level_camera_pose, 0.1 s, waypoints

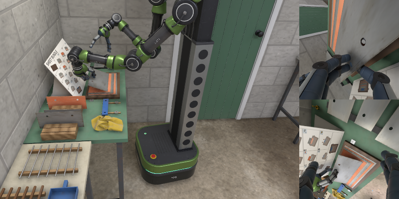R -331 593 1531, -24 92 -31, 75 38 54, 126, tips 0 -75 145, 12 74 146, -12 74 147. L -353 706 1305, 44 67 60, -65 70 -30, 0, tips 0 10 145, 12 -5 145, -12 -4 145. Base. Camera 1583, 3 56 83, 100 -5 0
R417648633476592469575538554126t500500500i500500500m500500500 L412676576544567560435570470000t500500500i500500500m500500500 B500500500

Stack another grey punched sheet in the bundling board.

R417648633476592469575537554126t500499500m500500499 L412678576546565561437572471000t500469481i500524486m500523486
